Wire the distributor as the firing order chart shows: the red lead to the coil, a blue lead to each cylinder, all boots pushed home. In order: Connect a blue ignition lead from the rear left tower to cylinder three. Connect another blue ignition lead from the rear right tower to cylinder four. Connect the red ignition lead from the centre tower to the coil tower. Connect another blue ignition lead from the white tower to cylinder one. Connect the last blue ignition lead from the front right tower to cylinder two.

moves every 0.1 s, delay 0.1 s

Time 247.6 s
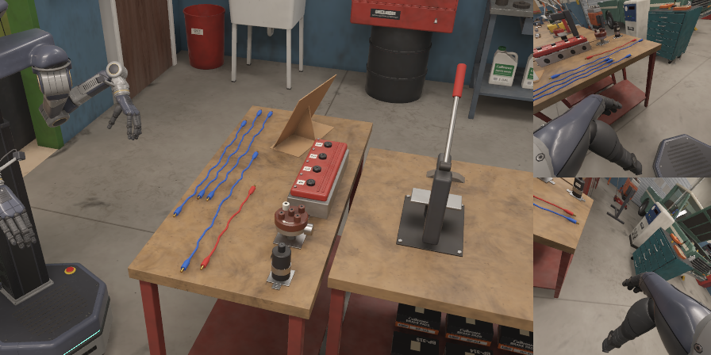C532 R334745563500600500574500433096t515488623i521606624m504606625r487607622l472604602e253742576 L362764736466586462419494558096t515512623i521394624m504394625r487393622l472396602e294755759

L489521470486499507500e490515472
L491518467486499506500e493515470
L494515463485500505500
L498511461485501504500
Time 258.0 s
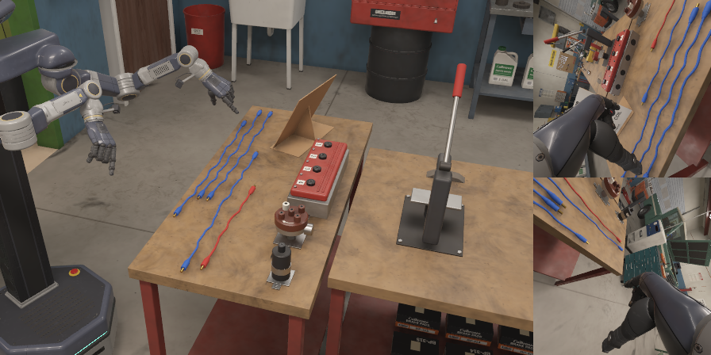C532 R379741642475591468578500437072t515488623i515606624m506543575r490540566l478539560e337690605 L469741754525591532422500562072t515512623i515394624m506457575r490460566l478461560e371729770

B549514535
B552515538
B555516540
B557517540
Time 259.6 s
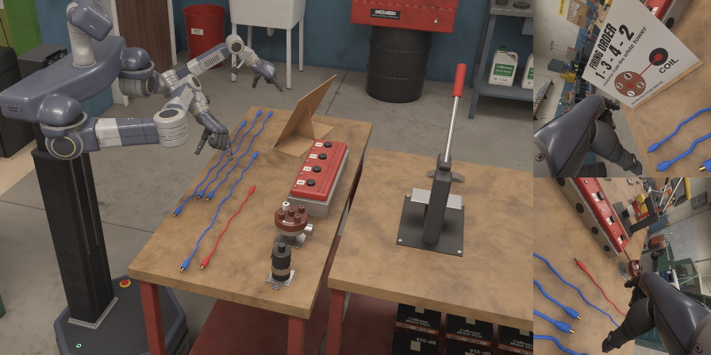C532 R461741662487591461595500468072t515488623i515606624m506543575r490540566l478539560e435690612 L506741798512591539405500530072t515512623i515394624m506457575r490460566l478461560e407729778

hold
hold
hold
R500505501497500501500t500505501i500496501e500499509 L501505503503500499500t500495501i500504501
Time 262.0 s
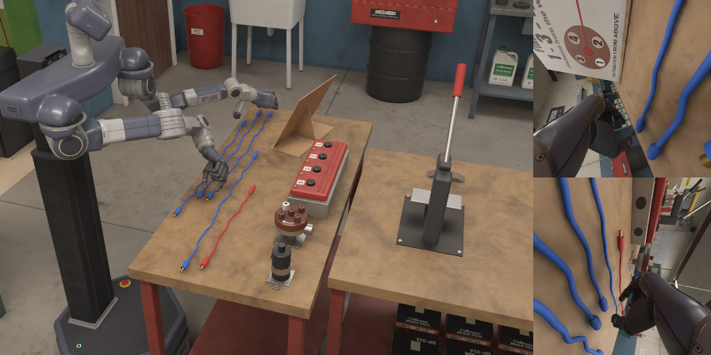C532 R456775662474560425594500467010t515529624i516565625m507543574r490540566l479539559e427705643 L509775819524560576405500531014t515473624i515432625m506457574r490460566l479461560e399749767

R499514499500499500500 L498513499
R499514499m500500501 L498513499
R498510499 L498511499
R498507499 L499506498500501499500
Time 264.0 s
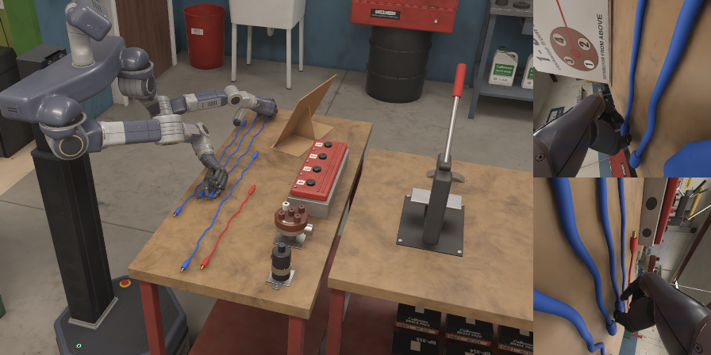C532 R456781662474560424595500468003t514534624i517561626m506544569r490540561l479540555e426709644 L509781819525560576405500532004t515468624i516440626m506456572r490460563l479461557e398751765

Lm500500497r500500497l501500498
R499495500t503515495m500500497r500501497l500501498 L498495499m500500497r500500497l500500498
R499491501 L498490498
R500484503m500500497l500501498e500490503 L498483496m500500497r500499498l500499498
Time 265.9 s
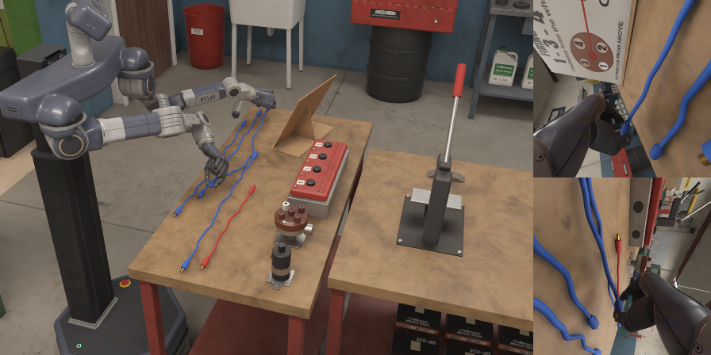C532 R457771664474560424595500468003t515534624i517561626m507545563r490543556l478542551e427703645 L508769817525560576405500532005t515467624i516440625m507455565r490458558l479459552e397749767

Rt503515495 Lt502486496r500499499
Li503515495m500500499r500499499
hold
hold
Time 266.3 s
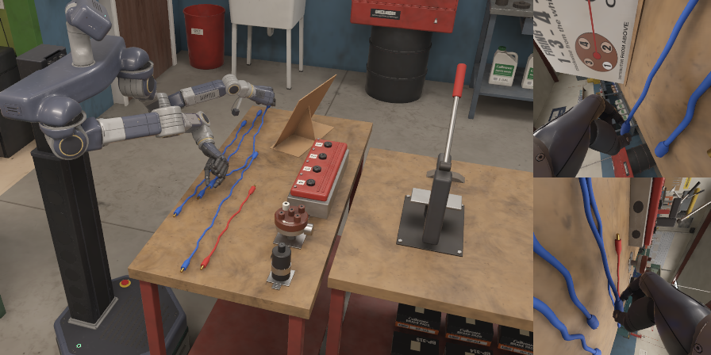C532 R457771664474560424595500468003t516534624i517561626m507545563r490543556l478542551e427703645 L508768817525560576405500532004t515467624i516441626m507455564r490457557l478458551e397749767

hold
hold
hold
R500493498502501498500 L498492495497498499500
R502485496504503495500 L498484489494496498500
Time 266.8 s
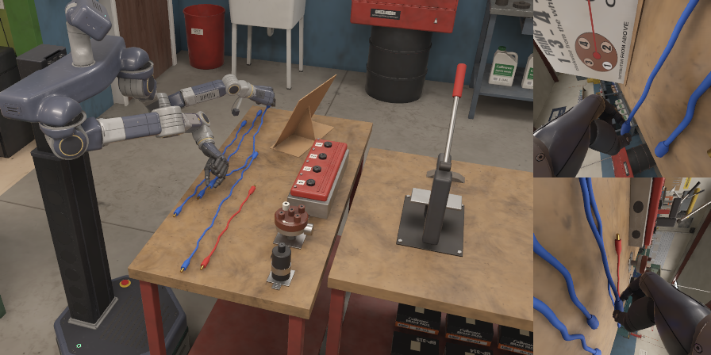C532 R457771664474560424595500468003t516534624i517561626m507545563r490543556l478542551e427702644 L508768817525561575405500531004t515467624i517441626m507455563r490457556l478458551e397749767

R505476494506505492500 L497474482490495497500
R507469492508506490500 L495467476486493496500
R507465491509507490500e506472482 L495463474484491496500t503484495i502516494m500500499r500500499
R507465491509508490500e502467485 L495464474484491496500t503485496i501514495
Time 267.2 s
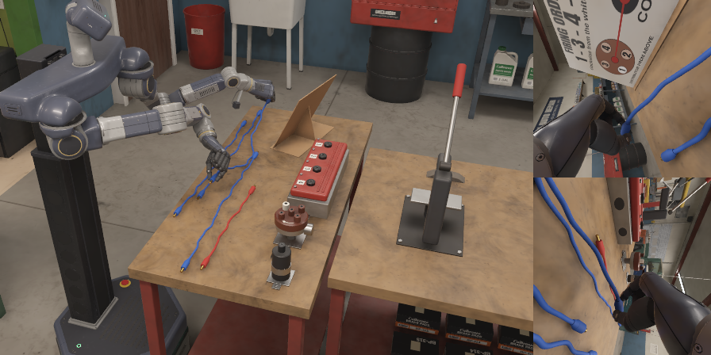C532 R460760662477571433591492460003t516534624i517561626m507545563r490543556l478542551e430692636 L506757808522572566403510521004t515467624i517441626m507455563r490457556l478458551e400748767

R508466490509508489500 L495468471484491496500t503482494i502517493e511492506
R509469490509507489500 L495473468483491496500t502486495i501514495
R512474487509507489500 L495477463483492496500i502514495
R516481484509507489500 L495482459484492496500t503482494i503517494
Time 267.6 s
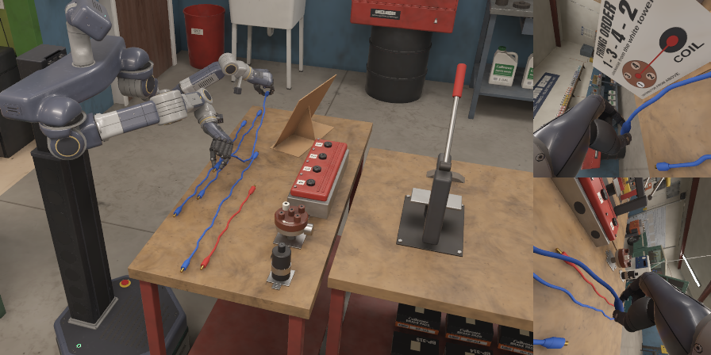C532 R465746658484584448583483447003t516534624i517561626m507545563r490543556l478542551e431681627 L504744792519587546402520503004t515467624i516441625m507455562r490457556l478458551e405746768

R518485483509507490500 L496485458484491496500t503484495i503515495
R518487482509508490500 L496486458484491496500t503481493i503518492e513500495
R518487482509508489500 L495486458484492496500t502483494i502517493e513500496
R519487483509507488500t503515495 L494485459483492496500t502486496i502514495e515501494
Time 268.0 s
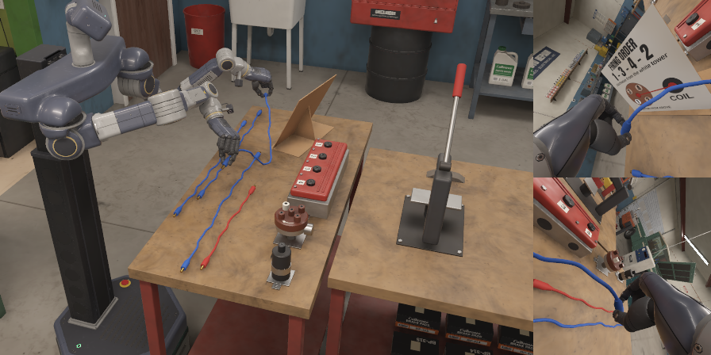C532 R473741651491591459574479437003t516534624i517561626m507545563r490543556l478542551e431677617 L503738775519594529404524487004t516467624i516441625m507455562r490457556l478458551e410747766

R518487483509507489500 L494485458483491496500t502485495i502516494e517501493
R518486482509507489500 L495486458484491496500t502486496i502514495e517500493
R518487481509507489500 L495486458484492496500e518500492
R518487482509507489500 L495486458484492496500e519499490
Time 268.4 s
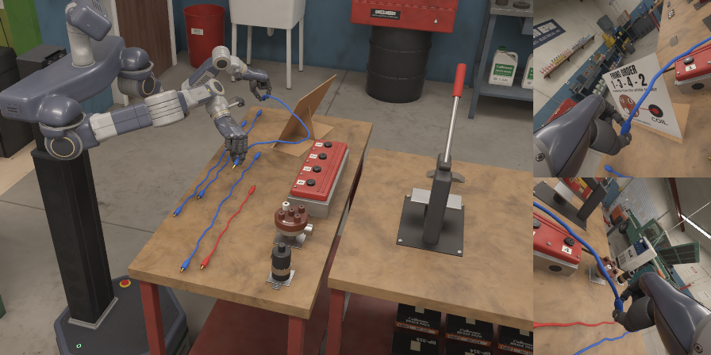C532 R483735643505596474561476425003t517534624i517561626m507545563r490543556l478542551e431674608 L501732754524597505409524466004t516467624i516440625m507455562r490457556l478458551e417747762

R518488483509507489500 L497487458484492496500e520499489
R518488482509507489500 L500490458484492496500t501483494i502518493e521499487
R518488482509507489500 L509495458486493497500t502480493i503521492
R518489482509507488500 L519500456488494497500t502477491i504523490
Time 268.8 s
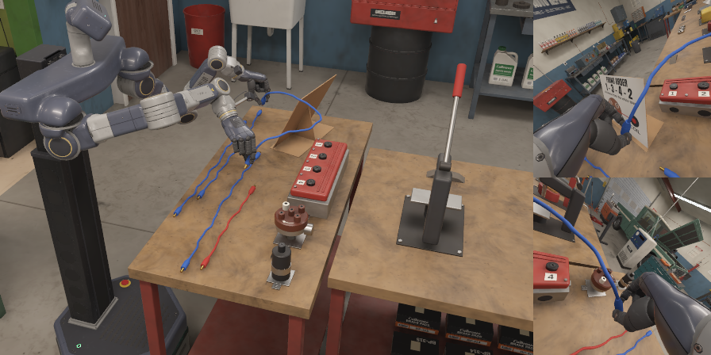C532 R492730636519597486549478416003t517534624i517561626m507545563r490543556l478542551e429672600 L502728735530595486415519450004t516466624i516440625m507455562r490457556l478458551e426747756

R519494480509507489500 L525503455490494497500t503474489i505526488
R520499479509507489500 L527505455490495497500t503471487i504529486
R521503478509507489500e499505486 L528505456490495497500t504471487i504531485e521498479
R521504477509507489500e499506487 L527506456490495497500e520496478
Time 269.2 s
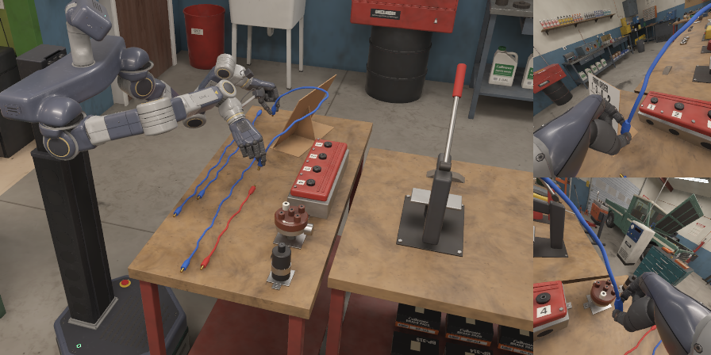C532 R502729628534594496536483408003t517534624i517561626m507545563r490543556l478542551e428674593 L514730715535590474421514441003t516466624i516440625m507455562r490457556l478458551e436747747

R521505477509507489500e499509487 L527505456490495497500e519497476
R521506478509507488500e500511487 L527505455490495497500e519496474
R521506477509508488500e500511489 L527505455490495497500e518496473
R521506477509507489500 L527505456490494497500e517495473
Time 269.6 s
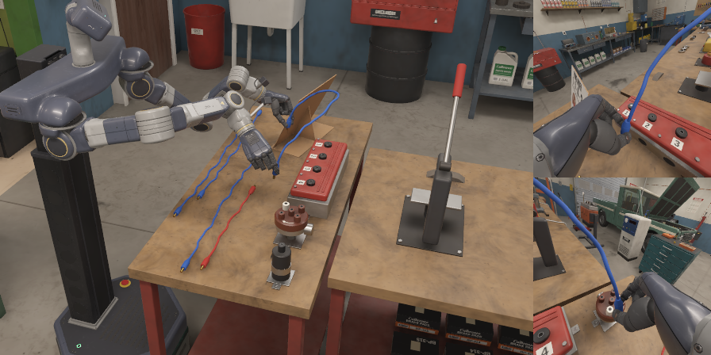C532 R512731619548588503525490404003t517534624i517561626m507545563r490543556l478542551e428678587 L525733697539585465425508434003t516466624i516440626m507455562r490457556l478458551e445745735

R521506478509507490500 L527505457490494496500e516494472
R519509481508506491500 L527506458491495496500e513494472
R517513487505504493500 L524512465493496497500e509495476
R515518493502502496500 L520516473495497498500e505498482
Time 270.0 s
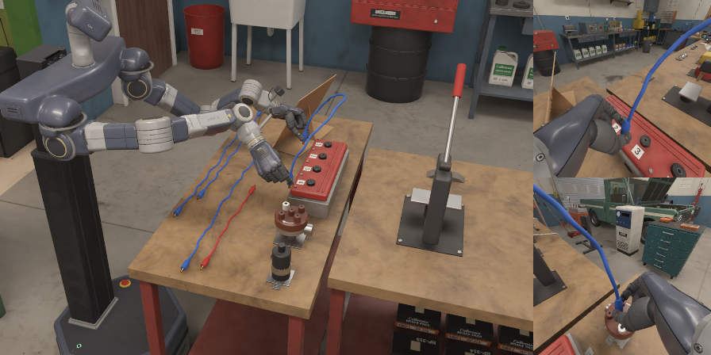C532 R523736610561579508513500401003t517534624i517561626m507545563r490543556l478542551e428683585 L539737676546577457431500427003t516466624i516440626m507455562r490457556l478458551e450742724

R513521498 L516521483e502501488
R512521499500500499500 L514524491
R509516499 L510520495
R505511499 L505513496t502471487i506531484
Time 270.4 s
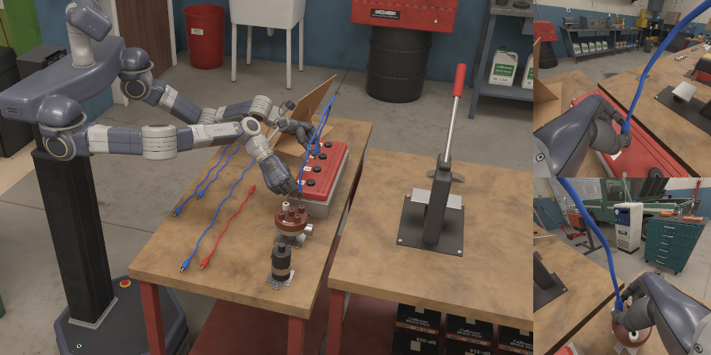C532 R528744609562578508513500401003t517534624i517561626m507545563r490543556l478542551e431690588 L546745671547576456432499426003t516466624i516440626m507455562r490457556l478458551e450743720

R501505499 L501506498t502474489i506528487
Rt500515495i501484494 Lt501482494i504520492r500499499l500500499
Lt501488496i503515494
L499499500
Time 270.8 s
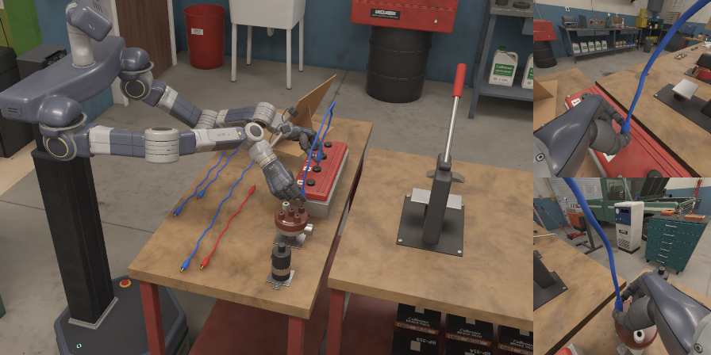C532 R529746609562578508513500401003t516534624i515561625m507545563r490543556l478542551e431691589 L547748670548576456432499426004t515466624i518440626m507455562r490457555l478458550e450744720

R499499500 Lt501487496
Li501514495l500500501
hold
hold
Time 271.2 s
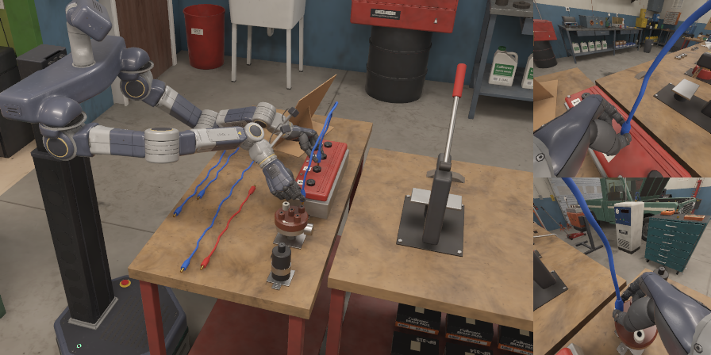C532 R530746609562578508513500401003t516534624i515561625m507545563r490543556l478542551e431691589 L547748670548576456432499426004t515467624i516441625m507455562r490456555l478458551e450744719

hold
hold
R498500499 L498500500
R497501499 L498501501
R497502500 L498502501
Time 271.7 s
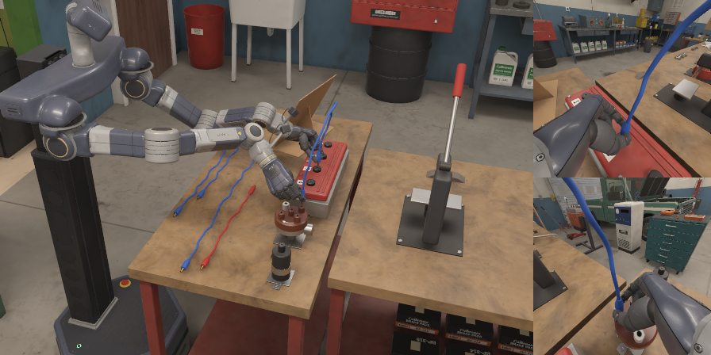C532 R529746609562578508513500401003t516534624i515561625m507545563r490543556l478542551e431691589 L547749670548576456432499426004t515467624i516441625m507455562r490456555l478458551e450744720

R497502500 L498502500
R498503500 L498503500
R498504499 L498504500
R498504499 L498504499
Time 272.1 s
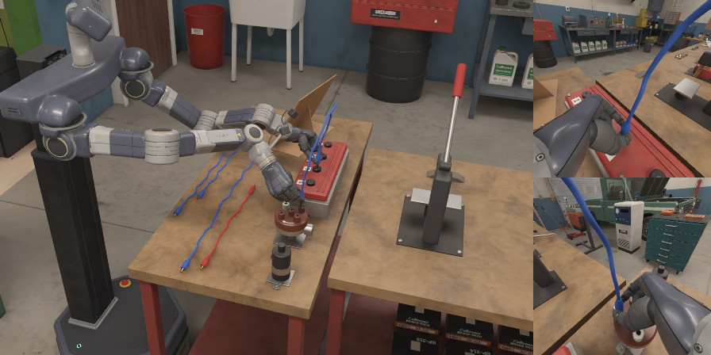C532 R529748609562578508513500401003t516534624i515561625m507545563r490543556l478542551e431692589 L547751671548576456432499426004t515467624i516441625m507455562r490456555l478458551e449745720

R499504499 L499503499
R499503500t500514495i503484494 L499503500
R498503500 L498503500
hold
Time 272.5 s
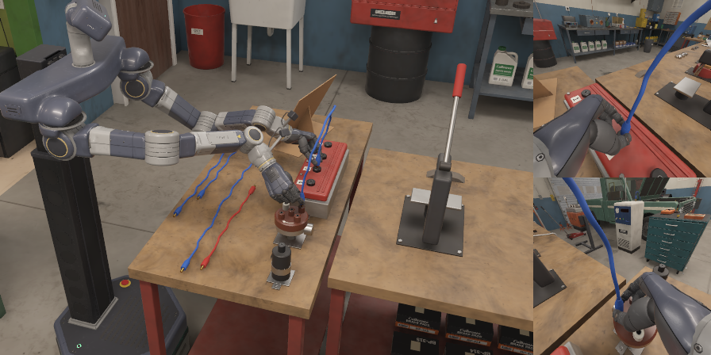C532 R529749609563578508513500401003t517534624i516560625m507545563r490543556l478542551e431693589 L547752671548576455432499426004t515467624i516441625m507455562r490456555l478458551e448746720

Lt502484495i503515495r500500501l501500500
Lt502481493i503519493
Lt502478492i504522491
Lt502475490i504525489
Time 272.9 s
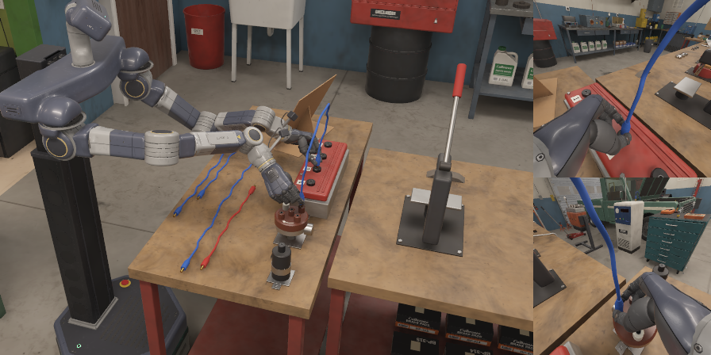C532 R529749609563578508513500401003t517534624i516560625m507545563r490543556l478542551e431693589 L546752670548576455432499426003t516466624i520441626m507455562r490456556l478458551e448746720

R499503500t500523491i504477490 L499502499t503471488i504529486
R500507500t501529488i505472486 L500504500t503470487i501529485
R500510501i506471486 L500508501
R499512501t501529487 L499511500t504470487
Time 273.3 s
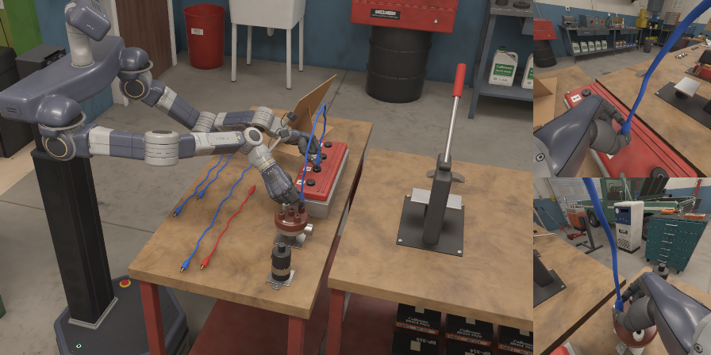C532 R529751609563577508513500401003t517534624i516559625m507545563r490543556l478542551e431694589 L546753671548576455432499426003t515466624i516441625m507455562r490456556l478458551e448746720

R499512501 L499511500
R499514500 L499513500500500501500
R499517500501500502500 L500515499
R500519500t501530487i505472487e502507505 L500518499
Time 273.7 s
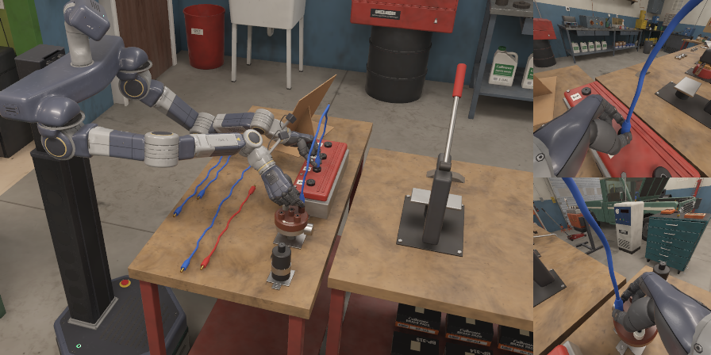C532 R529752609563577508513500401002t518535624i516559625m507545563r490543556l478542551e432696590 L546755671549575455432500426003t518466624i516441625m507455562r490456556l478458551e447747720

R500519501 L500518498
hold
R500515500
hold
hold
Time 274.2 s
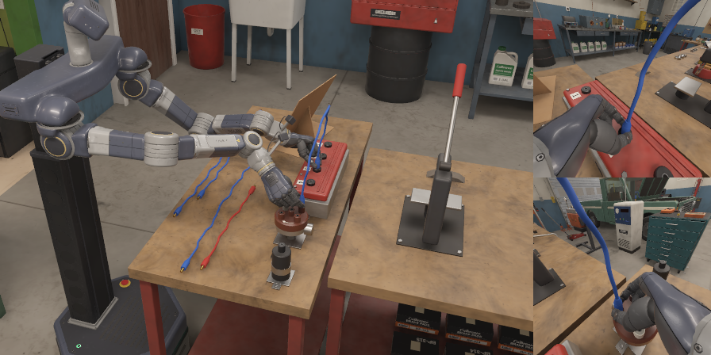C532 R529753609564577508513499401002t519535624i518560625m507545563r490543556l478542551e432696590 L546755671549574455432500426003t518466624i517441625m507455562r490456556l478458551e447748720

R500510500t499526489i503475489 L500509498t500474489i504526488
R500504500t499523491i502478491 L500504498t500477491i504523490
R500499500t498522492i502480492 L500499498t500479492i503521491
R499496500t499520493i503481493 L499495499t501480493i504519492e504495502
R498496500i503482493 L499495499t501481493i503518493
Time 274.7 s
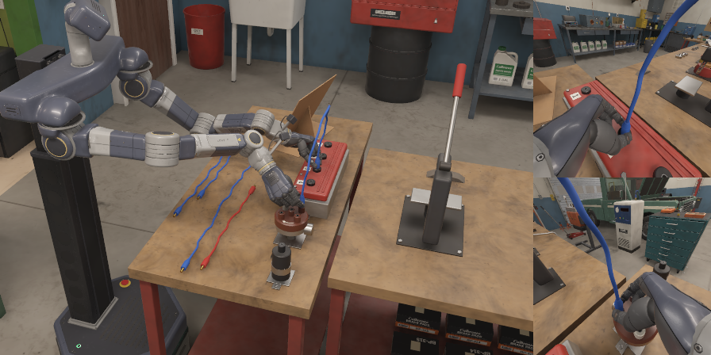C532 R529752609562578508513500401003t517534624i516560625m507545563r490543556l478542551e431695590 L546754671548576455432499426004t516467624i516441625m507455562r490456556l478458551e448747720

R498496500t501516495i502485495 Lt502482494
Rt501510497i502491497m500501499 Li502517494
Rt502512496i502489496 L498496499t503482494
Rt501510497i501491497 Lt502487496i502513496
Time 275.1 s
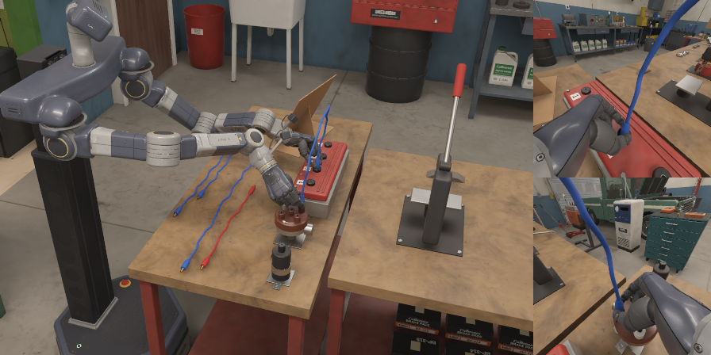C532 R529752609562578508513500401004t516534624i515561625m507546562r490543556l478542551e431694589 L547754671547576455432499426004t515467624i516441626m507455562r490456556l478458551e448747720

R498498499t500503499i500497499m500499501 L498498499t501496499i501505499
R498500499t500499500i500501500 L498499499t500501500i500500499
Rt500498500i500502500 Lt500502500i500498499
R498501500t501497500i500503500 L499501500t501503500i500498500
Rt500496500i499504500 L499501500t501504500i500497500
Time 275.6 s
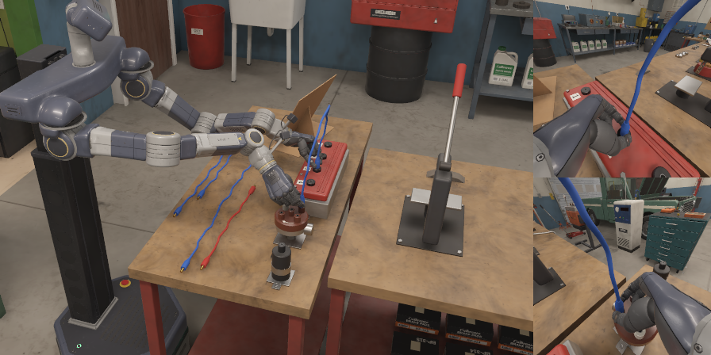C532 R529752609562578508513500401009t516531625i515564625m507545563r490543556l478542551e431694590 L547754671548576455432499426009t515470624i516438626m507455562r490456556l478458551e448747720

Rt500490500i500509500m500500502r500498504l501498503 L498501500t500509500i499490500m500501505r500502503l501502502
R496498499i500507500m500499507r500499504l500499503 L496498502m500501504r500501503l500501503
R493494499t499494500r500498507l500498505 L494493504i500494500m500501507r500501505l500502506
R489488498t499498500m500500506l500499503 L491488507m499500506r500501503l500501504
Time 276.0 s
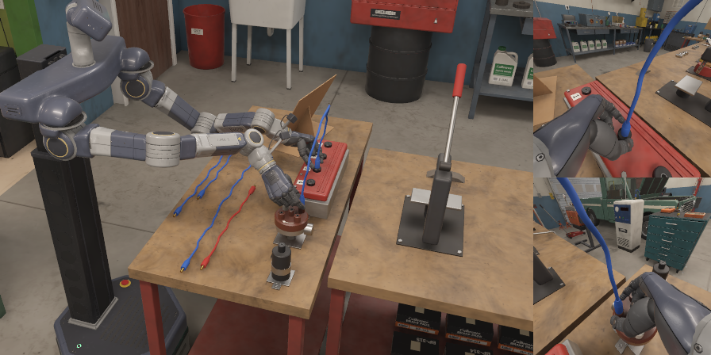C532 R528751609562578508513500401020t516522625i515572625m507543569r490541561l478540555e431694588 L546753671548576455432499426021t515478624i515428625m507456568r490458560l478460555e447747721

R485484498m500500505r500500503e496486491 L488485509m499500506l500500502
R478480499r500500502l501500502 L480482512m500500502r500502504l501500502
R470480502499500501500r500500502 L473480517501501500500m500500502
R466483506497498503500 L471482524504502501500l500500502e492504517
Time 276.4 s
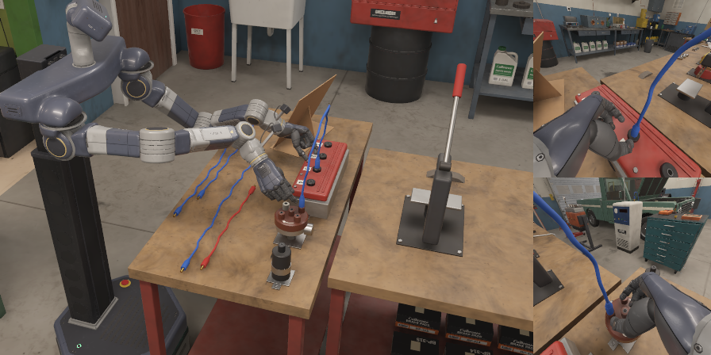C532 R517742610561579507513499401021t515521625i515572625m507543574r490540565l479540558e428686582 L536745678547576456432500427021t515479624i515428625m506457573r490460565l479461558e445749725

R466487511496496505500r500500501l500500502 L472487530508504503500r500500502e491502520
R470494516493494509500 L475494534512506504500m500500501l500500501e490502521
R473500520490492512500 L480499537515508504500e489502523
R475502521489492513500 L482502539516509505500e489501523
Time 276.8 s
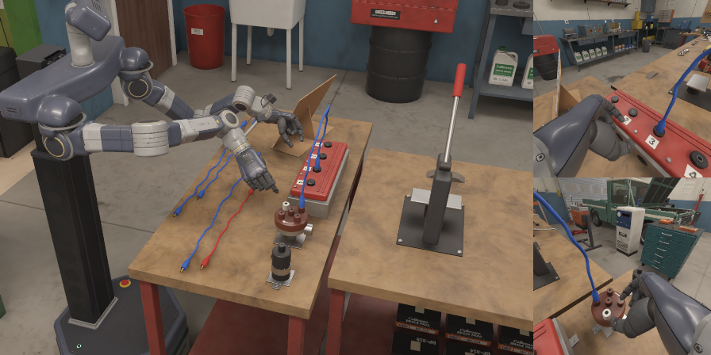C532 R506740616551586504522492403021t515521625i515572625m507543574r490540566l479540559e426681582 L527743692541584465426508433021t515479624i515428625m506457574r490460566l478461559e440750734

R476502521490492512500 L481502539516508505500e488500522
R476502521490491512500 L481501538516508505500e487500522
R475502520489491513500 L481501538516508505500e486499522
R475502520489492513500 L481501538516508504500
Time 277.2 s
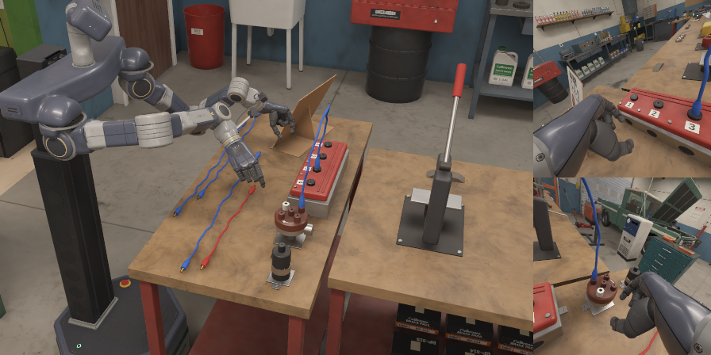C532 R493742626532595494539481410021t515521625i515572625m507543574r490540566l479540560e428678588 L518744712530594485416518448021t515479624i515428625m506457574r490460566l478461559e434751744

R475503520490492512500e504495519 L481501537516509504500
R475503520490492512500 L481501538517509505500
R476502520490492512500 L481502538517508505500
R476503521490491512500 L481502538516508505500
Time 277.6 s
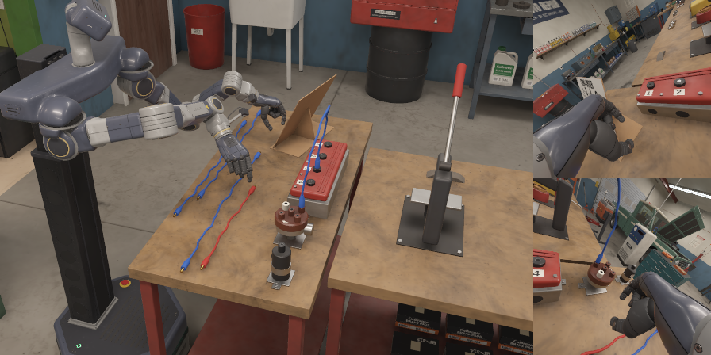C532 R484743634518597483552477418021t515521625i515572625m507543574r490540566l479540560e430676597 L511745728524597503410523463021t515479624i515428625m506457574r490460566l478461559e425751753

R476504520490491513500 L482502538516508505500e478498518
R477505520489492513500 L485504542516508504500e475498518
R479507519489492512500 L489506546516508504500e473499516
R480509519490491512500 L491508548515508504500e473499513
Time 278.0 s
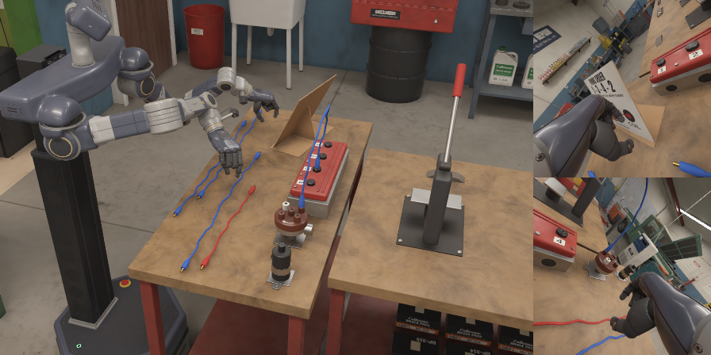C532 R473746643501594467568476431021t515521625i515572625m507543574r490540566l479540560e432678607 L504748751519595526404524482021t515479624i515428625m506457574r490460566l478461559e414751760

R481510519490492512500e500501529 L492508549515508504500e474498512
R481510518489492512500e498498533 L492509549516508504500e474498511
R481510519490491512500e498503531 L492509550516508504500
R481510519490491512500e499510528 L491509550515508504500
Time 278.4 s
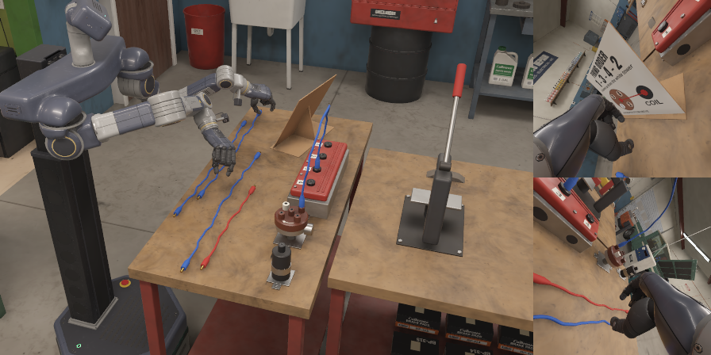C532 R465750650490588454579479443021t515521625i515572625m507543574r490540566l479540560e431679620 L502751771517588543402520497021t515479624i515428625m506457574r490460566l478461559e402750765

R481511518490492512500e498512528 L491509550515508504500
R481511518490492512500 L492509550516508504500e482500502
R481511518490492512500 L492509550516508504500e489509492
R481511518489491512500 L492509549516508504500e495514487
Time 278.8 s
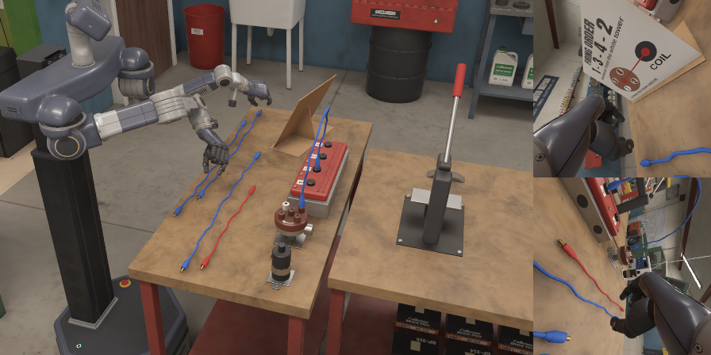C532 R457754658481577439589487456021t515521625i515572625m507543574r490540566l479540560e430684632 L499755794518577561402513513021t515479624i515428625m506457574r490460566l478461559e394750766

R481511518490491512500 L491510550516508504500e498513487
R481512517491492511500 L491511548515508504500e501511487
R483515514491493510500 L492513544514507504500e504510488
R487524506494495507500 L496522533510505502500e507512486
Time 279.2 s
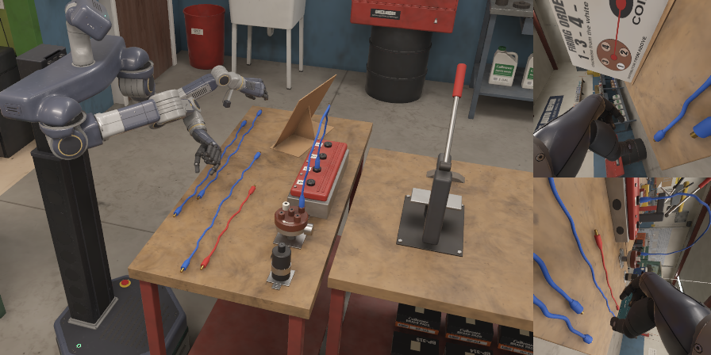C532 R449761666477562425595499470021t515521625i515572625m507543574r490540566l479540560e427690644 L496762818522563575404502527021t515479624i515428625m506457574r490460566l478461559e394755760

R492531498497498503500 L499530521505503501500e508513484
R495527494499499501500 L500527510e509511485
R497519495 L500519504e507508488
R498510497 L499509501501500500500e504504493
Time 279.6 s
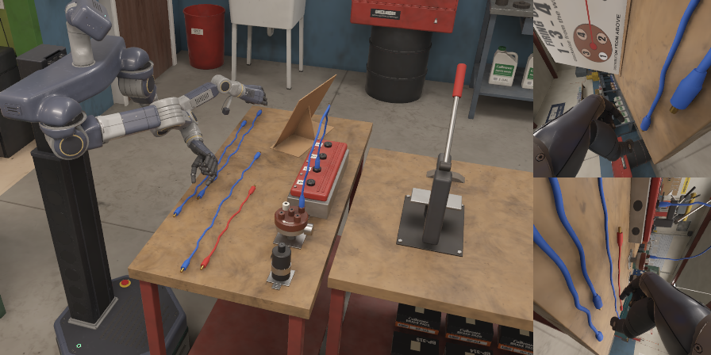C532 R447771664477560423596500471021t515521625i515572625m507543574r490540566l479540560e426698646 L497772823523561576404500529021t515479624i515428625m506457574r490460566l478461559e398760754

hold
hold
hold
R499506499t500505500i500496500 L499505499t500496500i500504500
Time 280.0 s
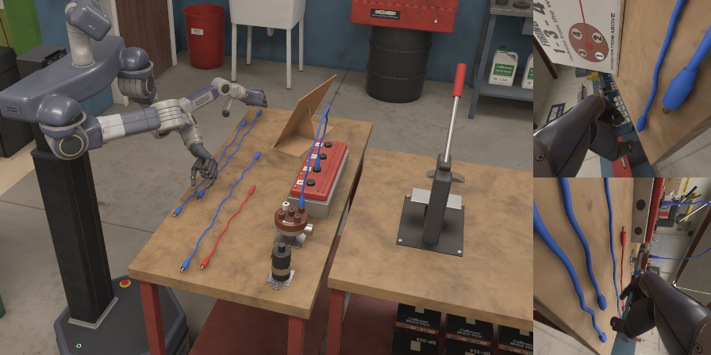C532 R447772664477560424596500471021t515521625i515572625m507543574r490540566l479540560e426698646 L497773823523560576404500529021t515479624i515428626m506457574r490460566l478461559e398761753

R499513499t500506500i500495500 L499511499t500496499i500504499r500500499
R498515499t500505500i500495500 L499514498t500497500i500503500r500499500
R499513499t500504499i500496499 L499513499t500496499i500504499
R499511499t500501500i500499500 L499511499t501491498i501510498m500500497r500500498l501500498
